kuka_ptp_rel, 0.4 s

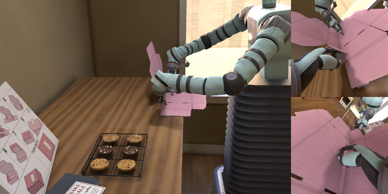R joints 54 36 -56 87 94 -65 -13, 482 -51 810, -1 -3 -100, 20 98 -3, 0, tips 28 66 79, 24 94 101, 4 33 53. L joints 42 46 -33 76 116 -78 -42, 526 215 827, 3 -10 -99, -21 97 -10, 0, tips 28 -65 80, 24 -92 102, 4 -34 54. Torso joints 256. Base. Camera 423 1488 1378, 13 -92 -37, -99 -12 -3

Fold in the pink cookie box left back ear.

R: PTP_REL {A1 0.09, A2 -0.09, A3 -0.02, A4 -0.27, A5 0.13, A6 0.03, A7 -0.19}
R: GRIP(0.5)
R: SET_index({index_x -0.3, index_y -1.1, index_z 0.2})
L: PTP_REL {A1 -4.25, A2 2.13, A3 -0.64, A4 13.00, A5 -6.04, A6 6.13, A7 9.29}
